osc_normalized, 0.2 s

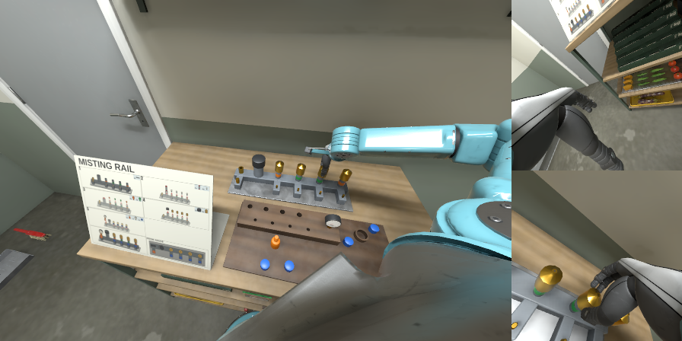R 388 -497 972, -1 -1 -100, 60 -80 0, 40, tips 15 19 124, 24 74 125, 6 74 126. L 150 400 754, 0 0 -100, -100 0 0, 96, tips 15 12 123, 21 -106 124, 4 -106 125. Base. Head -30 46. Camera 117 -40 1432, 61 -35 -71, -50 -87 0

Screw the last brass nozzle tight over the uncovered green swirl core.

[-0.002, 0.002, -0.003, 0.006, 0.007, 0.602, 0.17, 0.000, 0.000, 0.000, 0.000, 0.000, 0.000, 0.000, 0.000, 0.000, 0.000, 0.000, 0.000, 0.000, 0.000, 0.000, -1.00, 0.000, 0.000, 0.000, 0.000, 0.000, 0.000, 0.000, 0.000, 0.000, 0.000, 0.000, 0.000, 0.000, 0.000]
